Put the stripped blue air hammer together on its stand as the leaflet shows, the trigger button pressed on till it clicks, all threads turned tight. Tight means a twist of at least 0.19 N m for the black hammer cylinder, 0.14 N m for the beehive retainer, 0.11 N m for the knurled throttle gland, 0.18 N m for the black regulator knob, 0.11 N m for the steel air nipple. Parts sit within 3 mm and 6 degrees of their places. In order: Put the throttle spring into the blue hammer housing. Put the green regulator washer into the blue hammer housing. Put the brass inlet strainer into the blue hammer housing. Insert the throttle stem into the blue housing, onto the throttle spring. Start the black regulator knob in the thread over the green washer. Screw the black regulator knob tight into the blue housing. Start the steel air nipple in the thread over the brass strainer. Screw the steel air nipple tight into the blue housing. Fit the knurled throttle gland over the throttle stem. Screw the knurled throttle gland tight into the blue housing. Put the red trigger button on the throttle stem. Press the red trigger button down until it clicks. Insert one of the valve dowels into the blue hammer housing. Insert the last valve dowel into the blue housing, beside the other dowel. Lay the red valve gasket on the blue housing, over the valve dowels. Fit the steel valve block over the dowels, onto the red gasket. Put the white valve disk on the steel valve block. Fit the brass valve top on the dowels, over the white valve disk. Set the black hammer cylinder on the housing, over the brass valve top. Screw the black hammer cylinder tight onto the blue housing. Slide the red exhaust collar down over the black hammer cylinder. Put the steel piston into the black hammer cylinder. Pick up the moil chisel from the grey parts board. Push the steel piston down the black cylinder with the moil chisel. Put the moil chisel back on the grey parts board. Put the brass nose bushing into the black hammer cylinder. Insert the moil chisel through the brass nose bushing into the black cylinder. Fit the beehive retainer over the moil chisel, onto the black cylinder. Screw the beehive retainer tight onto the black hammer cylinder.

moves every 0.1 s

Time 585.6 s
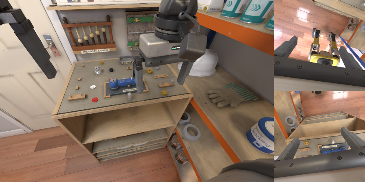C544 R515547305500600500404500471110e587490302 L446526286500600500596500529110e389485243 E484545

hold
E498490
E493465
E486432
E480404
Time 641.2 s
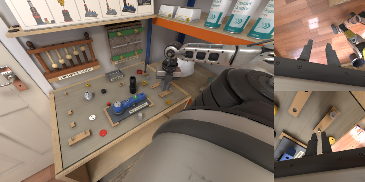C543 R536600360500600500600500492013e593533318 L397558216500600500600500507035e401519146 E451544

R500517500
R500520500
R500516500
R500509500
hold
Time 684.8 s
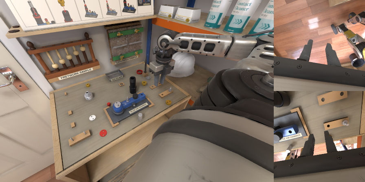C544 R528589359500600499581500559027e590530322 L397558216500600500600500507035e401519146 E451544

R529507514501457500500
R529508515501457500497
R528510514500457500500e507504489
R525512513500461500500
R522512511500467500500
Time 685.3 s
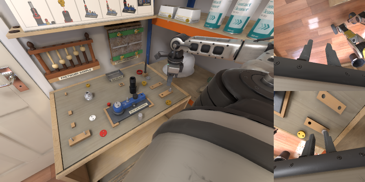C544 R542594366500600500523500597024e594531316 L397558216500600500600500506035e401519146 E451544

R515511507500478500500
R508509503500488500500
R503505501
hold
hold
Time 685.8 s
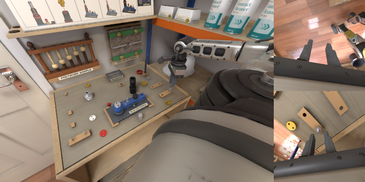C544 R548598369500600500494500600024e595530316 L397559216500600500600500506035e401519146 E451544

R500500500500499500500
hold
R500503500
R499509499501501500500
R499517498
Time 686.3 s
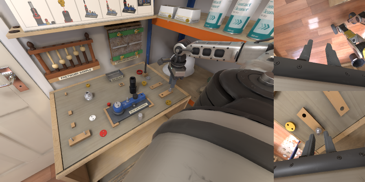C544 R548600369500600500494500600024e595530316 L397559216500600500600500506035e401519146 E451544

R500524498
R501523499
R500515500
R500508500
hold
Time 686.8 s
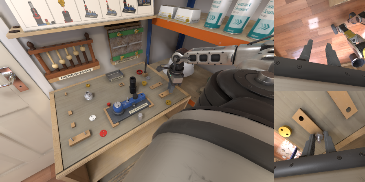C544 R548610368500600500494500600024e593529318 L397559216500600500600500506035e401519146 E451544

hold
R500499500500500500484
hold
R500500500
hold
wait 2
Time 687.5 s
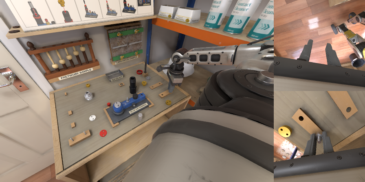C544 R548610368500600500494500600017e593529318 L397559216500600500600500506035e401519146 E451544

R500495500
R499489499500498500500
R494484498500493500500
R489481495500486500500e501503498
R481481492500475500500e499502502
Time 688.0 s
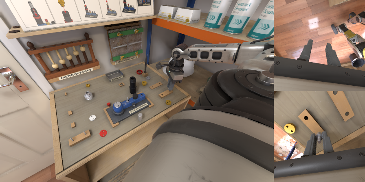C544 R545603367500600500483500599017e594530317 L397559216500600500600500506035e401519146 E451544

R474484489500466500500e495502506
R470488487499461500500
R469489486500460500500
R468491485500459500500
R468491486500458500500
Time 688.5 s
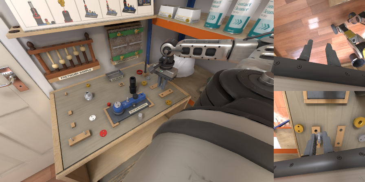C544 R532597361500600501428500569017e590529322 L397559216500600500600500506035e401519146 E451544

R468493486499459500500
R468494486500459500500
R468495486500458500500
R469496487500459500500
R472499488500463500500
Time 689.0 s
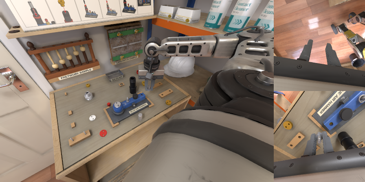C544 R512593352500600500401500489017e581529331 L397559216500600500600500506035e401519146 E451544

R476502490500469500500
R484504493500479500500
R492505496500489500500
hold
R499501499500499500500
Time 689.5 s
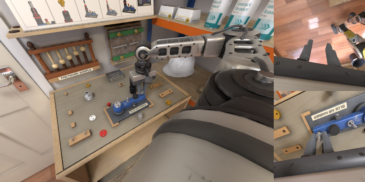C544 R505595349500600500410501456017e575529336 L397559216500600500600500506035e401519146 E451544

R500500500
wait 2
R500500500
hold
R500502500500500501500
R500504500
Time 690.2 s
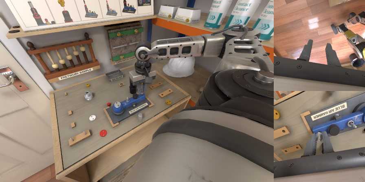C544 R505595349500600500410500456017e575529335 L397559216500600500600500506035e401519146 E451544

R500505500
R500506500
R500506500
R500505501
R500500500
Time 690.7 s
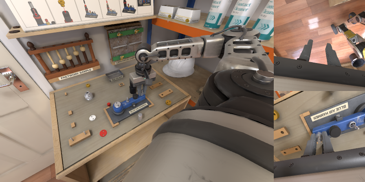C543 R505597349500600500410500456017e575529336 L397559216500600501600500506035e401519146 E451544

hold
hold
hold
hold
hold
R500500500500523500500
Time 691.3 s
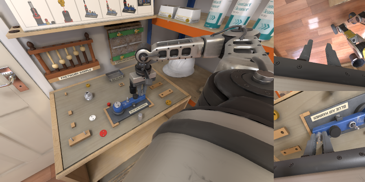C544 R505597349500600500410500456017e575529335 L397559216500600500600500506035e401519146 E451544

R500500500500546500500
R500500500500554500500
R500500500500555500500
R500500500500555500500
R500500500501555500500
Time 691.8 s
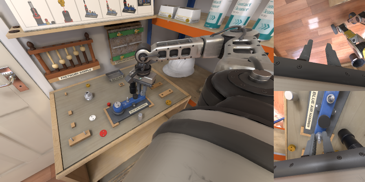C544 R505597349500600501418500557017e575529336 L397559216500600500600500506035e401519146 E451544

R500500500500555500500
R500500500500555500500
R500500500500555500500
R500500500500555500500
R500500500500555500500
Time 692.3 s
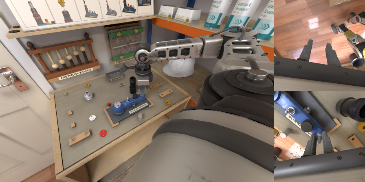C544 R505597349501600500496500600017e574530336 L397559216500600500600500506035e401519146 E451544

R500500500500555500500
R500500500500555500500
R500500500500555500500
R500500500500555500500
R500500500500555500500
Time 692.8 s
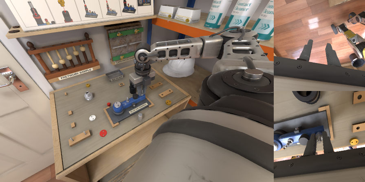C544 R505597349501600500589500545017e574530336 L397559216500600500600500506035e401519146 E451544

R500500500500555500500
R500500500500555500500
R500500500500555500500
R500500500500555500500
R500500500500555500500
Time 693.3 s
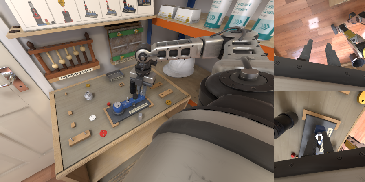C544 R505597349500600499590500456017e575530336 L397559216500600500600500506035e401519146 E451544

R500500500500555500500
R500500500500555500500
R500500500500552500500
R499500500500533500500
hold
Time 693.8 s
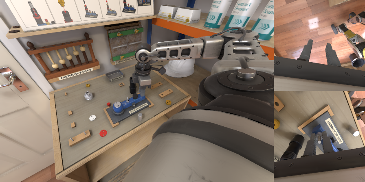C544 R505597349500600500520500402017e575530335 L397559216500600500600500506035e401519146 E451544

hold
hold
R500500500500500501510
R500500500500500501507
R500500500500500500500
hold
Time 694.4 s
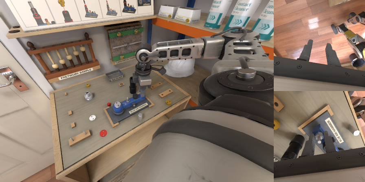C544 R505597349499600500520500402024e575530335 L397559216500600500600500506035e401519146 E451544

R500500500500487500500
R500500500500464500500
R500500500500448500500
R500500500500443500500
R500500500500442500500
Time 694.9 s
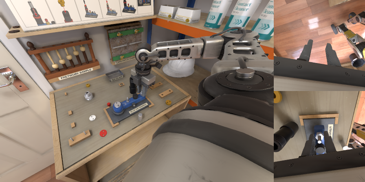C544 R505597349499600499577500436024e575530335 L397559216500600500600500506035e401519146 E451544

R500500500500442500500
R500500500500442500500
R500500500500442500500
R500500500501442500500
R500500500501442500500
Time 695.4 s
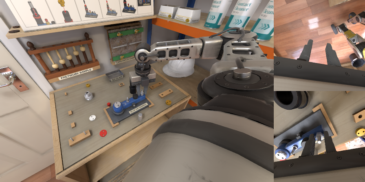C544 R505597349501600499592500538024e574531336 L397559216500600500600500506035e401519146 E451544

R500500500500442500500
R500500500500442500500
R500500500500442500500
R500500500500442500500
R500500500500442500500
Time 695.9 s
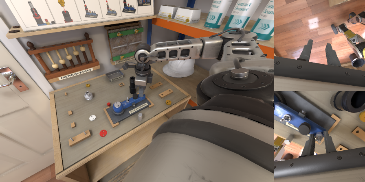C544 R505597349501600501509499600024e574531336 L397559216500600500600500506035e401519146 E451544

R500500500500442500500
R500500500500442500500
R500500500500442500500
R500500500500442500500
R500500500500442500500
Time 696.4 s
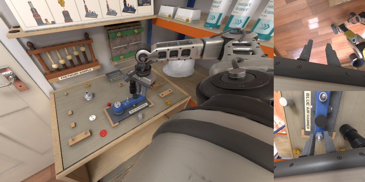C544 R505597349500600501416499554024e575531335 L397559216500600500600500506035e401519146 E451544

R500500500500442500500
R500500500500442500500
R500500500500442500500
R500500500500442500500
R500500500500455500500
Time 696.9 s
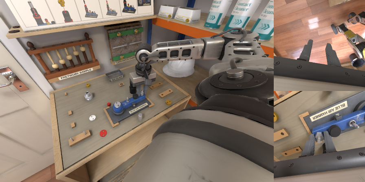C544 R505597349499600500413499450024e575531335 L397559216500600500600500506035e401519146 E451544

R500500500500478499500
R500500500500494499484
hold
hold
hold
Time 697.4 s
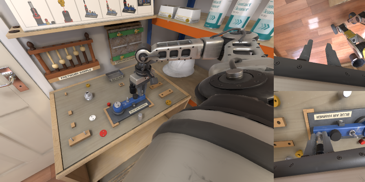C544 R505597349499600500425500434017e575531335 L397559216500600500600500506035e401519146 E451544

R500500500500512500500
R500500500500534500500
R500500500500549500500
R500500500500553500500
R500500500501553500500e500498501
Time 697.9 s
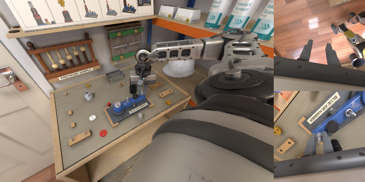C544 R505597349500600501400500501017e575531335 L397559216500600500600500506035e401519146 E451544

R500500500501553500500
R500500500500554500500
R500500500500554500500
R500500500500554500500
R500500500500553500500
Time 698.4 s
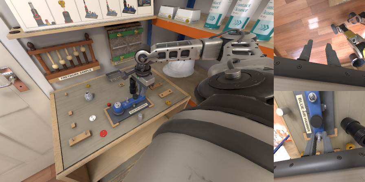C544 R505598349501600501448500585017e575531336 L397559216500600500600500506035e401519146 E451544

R500500500500553500500
R500500500500554500500
R500500500500554500500
R500500500500554500500
R500500500500554500500
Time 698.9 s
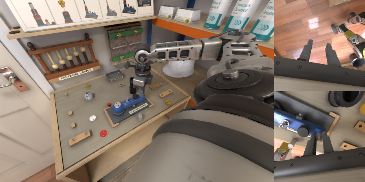C544 R505598349501600500535500594017e574532336 L397559216500600500600500506035e401519146 E451544

R500500500500554500500
R500500500500553500500
R500500500500553500500
R500500500500554500500
R500500500500554500500e500499501
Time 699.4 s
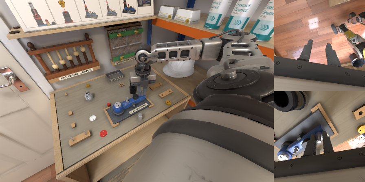C544 R505598349500600499599500511017e575532336 L397559216500600500600500506035e401519146 E451544

R500500500500554500500
R500500500500554500500
R500500500500553500500
R500500500500553500500
R500500500500554500500
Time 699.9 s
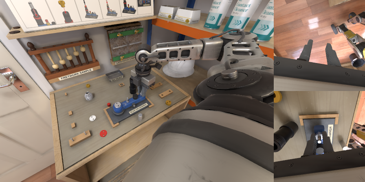C544 R505598349499600499562500422017e575531335 L397559216500600500600500506035e401519146 E451544

R500500500500554500500
R500500500500541500500
R500500500500520500500
hold
hold
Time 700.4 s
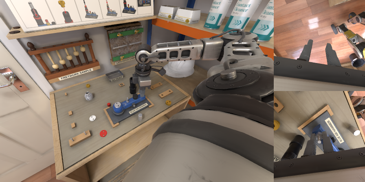C544 R505598349499600500519500402017e575531335 L397559216500600500600500506035e401519146 E451544

R500500500500500500510
R500500500500500500507
hold
hold
R500500500500496500500
